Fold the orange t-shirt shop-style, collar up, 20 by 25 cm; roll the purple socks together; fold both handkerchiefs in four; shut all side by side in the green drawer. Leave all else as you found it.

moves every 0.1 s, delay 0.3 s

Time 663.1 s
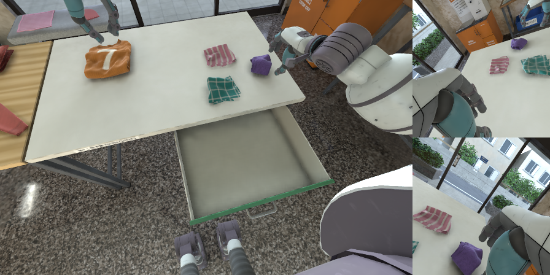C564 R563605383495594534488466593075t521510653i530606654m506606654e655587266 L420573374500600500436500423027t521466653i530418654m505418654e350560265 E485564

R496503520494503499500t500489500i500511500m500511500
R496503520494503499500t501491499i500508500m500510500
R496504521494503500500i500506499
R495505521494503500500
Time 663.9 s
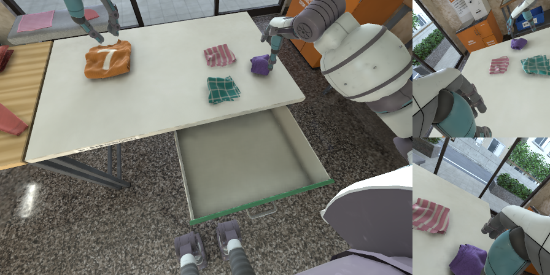C564 R560609401499599515496485599119t522486652i530629654m506630655e640594289 L420573374500600500436500423027t521466653i530418654m505418654e350560265 E485564

R498516512496502500500
R499516510496502500500
R500514508497501500500
R500511506498501500500
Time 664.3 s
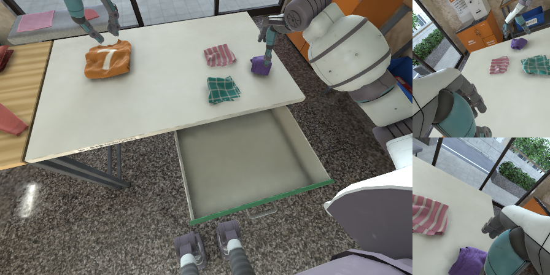C564 R558613408500600506500494600119t521486652i530630654m506630655e632596297 L420573374500600500436500423027t521466653i530418654m505418654e350560265 E485564

R500508505499501500500
R499504503
hold
R500500499500500500500
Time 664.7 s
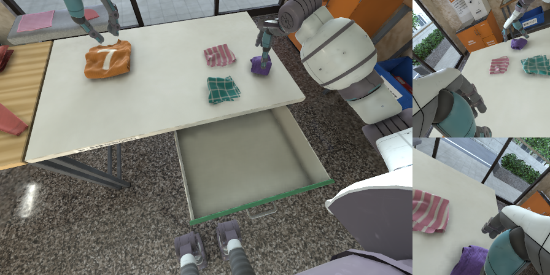C564 R558619411500600501502499600119t521486652i530630654m506630655e628598299 L420573374500600500436500423027t521466653i530418654m505418654e350560265 E485564

hold
hold
hold
R500504501
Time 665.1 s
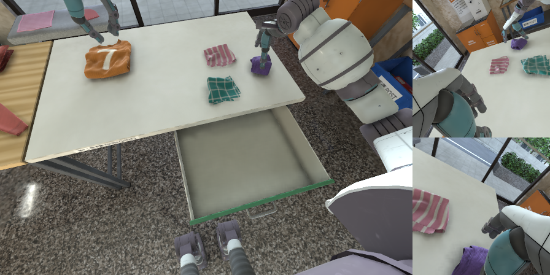C564 R558620412500600500503500600119t521486652i530630654m506630655e627599300 L420573374500600500436500423027t521466653i530418654m505418654e350560265 E485564

R500507501
R500511501
R500513501
R500515501
R500514500
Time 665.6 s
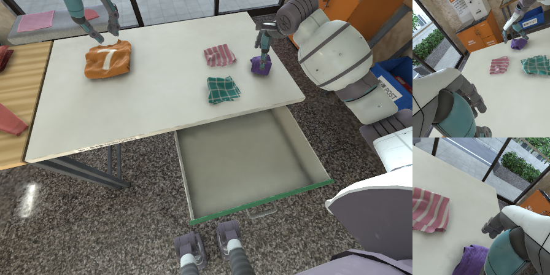C564 R558622412500600500503500600119t521486652i530630654m506630655e627599299 L420573374500600500436500423027t521466653i530418654m505418654e350561265 E485564

R500514500
R500514501
R500511501
R500508500
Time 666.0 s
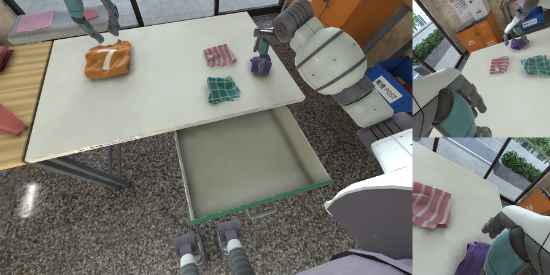C564 R558628412500600500503500600119t521486652i530630654m506630655e627601298 L420573374500600500436500423027t521466653i530418654m505418654e350561265 E485564

R500504500
hold
hold
Rt500504501i500498501m500498500
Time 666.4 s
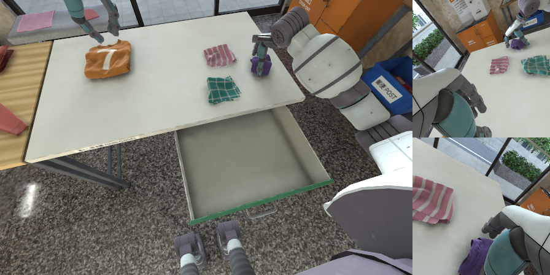C564 R558632412500600500503500600119t521486652i530630654m506630655e626603297 L420573374500600500436500423027t521466653i530418654m505418654e350560265 E485564

Rt500507501i499495501m500495500
Rt500510501i499492501m500492500
Rt500511501i500491500m500490500
Rt500510501i500490500m500489500
Ri500490500m500489500
